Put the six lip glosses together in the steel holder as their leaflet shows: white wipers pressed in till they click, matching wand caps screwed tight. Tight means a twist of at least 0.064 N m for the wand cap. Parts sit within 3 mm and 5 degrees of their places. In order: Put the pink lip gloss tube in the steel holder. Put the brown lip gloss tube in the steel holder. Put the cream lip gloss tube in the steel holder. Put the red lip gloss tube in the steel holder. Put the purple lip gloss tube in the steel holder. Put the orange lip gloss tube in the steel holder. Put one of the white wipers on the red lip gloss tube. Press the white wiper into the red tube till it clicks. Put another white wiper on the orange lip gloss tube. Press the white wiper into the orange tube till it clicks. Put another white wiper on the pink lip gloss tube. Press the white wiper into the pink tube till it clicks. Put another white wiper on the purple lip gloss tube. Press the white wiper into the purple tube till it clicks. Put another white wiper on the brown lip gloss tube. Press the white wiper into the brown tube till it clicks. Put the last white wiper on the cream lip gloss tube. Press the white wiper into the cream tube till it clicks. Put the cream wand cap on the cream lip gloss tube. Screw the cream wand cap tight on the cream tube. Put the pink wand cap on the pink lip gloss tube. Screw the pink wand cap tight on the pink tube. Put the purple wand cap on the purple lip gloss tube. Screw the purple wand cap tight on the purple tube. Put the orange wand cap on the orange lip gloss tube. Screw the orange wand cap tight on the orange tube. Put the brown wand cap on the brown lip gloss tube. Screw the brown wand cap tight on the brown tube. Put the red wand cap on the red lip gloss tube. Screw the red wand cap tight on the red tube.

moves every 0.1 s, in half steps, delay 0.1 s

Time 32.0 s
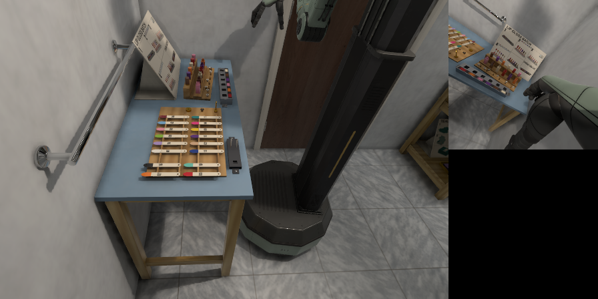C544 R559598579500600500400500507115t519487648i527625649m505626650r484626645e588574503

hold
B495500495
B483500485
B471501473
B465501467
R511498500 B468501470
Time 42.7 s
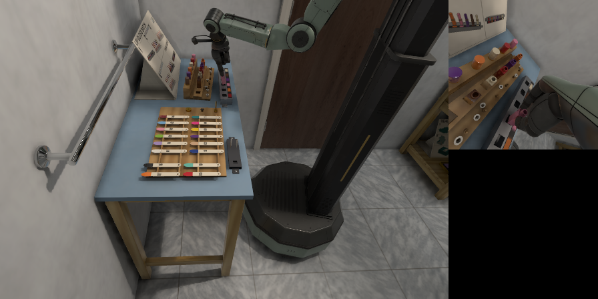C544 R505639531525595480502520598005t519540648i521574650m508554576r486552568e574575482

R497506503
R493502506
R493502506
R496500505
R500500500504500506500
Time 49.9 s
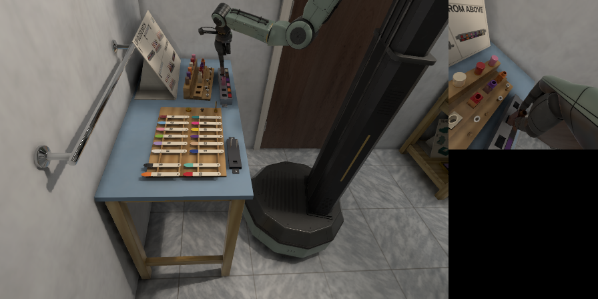C544 R504638555514598488499512599005t519539648i521573650m509554576r486552568e575574488

R501510498
R498506499
R494502504
R492500508
R497502503504500502500
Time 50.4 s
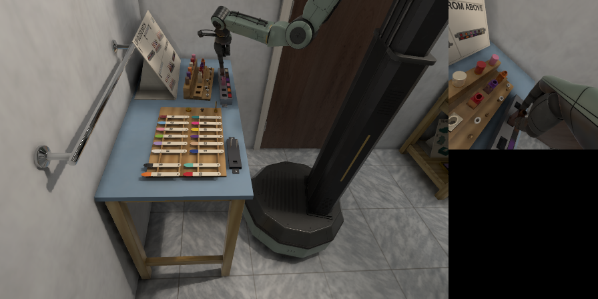C544 R504640555514599490500510599005t519539648i521573650m509554576r486552568e575574488

R503506497506500507500
R510514491512500514500
R516518487516500518500
R514520488515500515500
R509520493511500511500
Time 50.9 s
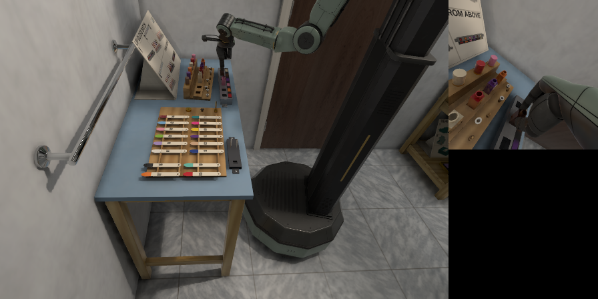C544 R505643554504600499499501600005t519539648i521573650m509554576r486552568e581576483

R504516495506500507500
R501510498t503513497
R500504500
hold
hold
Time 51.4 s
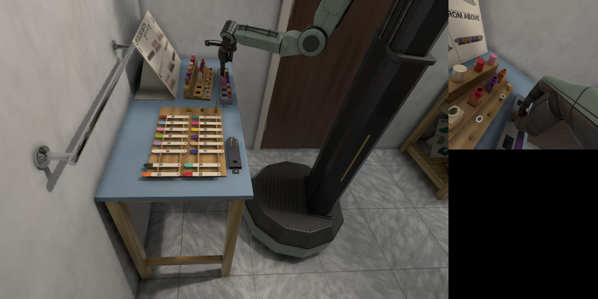C544 R506646553500600503499497600005t520539649i521573650m509554576r486552568e585578481

hold
R500500500500498500500t501506498i501494498
R500500500500496500500t500499500i500499500
R500500500500500500500i500501500
Rt500499500
